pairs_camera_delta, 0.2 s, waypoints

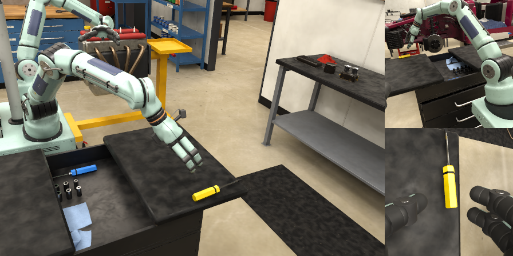R -11 108 1079, 50 75 43, 45 20 -87, 52, tips 0 -39 177, 15 36 178, -15 36 178. L -474 -455 1707, 13 55 -83, -99 0 -15, 152, tips 0 92 177, 15 -91 178, -15 -91 178. Camera 1748, 8 -87 -48

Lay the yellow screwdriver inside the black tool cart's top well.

R: position x=+26 y=+21 z=+7 rotation rx=-0.8 ry=-4.0 rz=+0.9 grip=-8 thumb thumb_x=+0 thumb_y=+2 thumb_z=+0 index index_x=+0 index_y=+1 index_z=+0 middle middle_x=+0 middle_y=+1 middle_z=+0 | L: position x=+0 y=+0 z=+0 rotation rx=-0.1 ry=+0.1 rz=+0.0
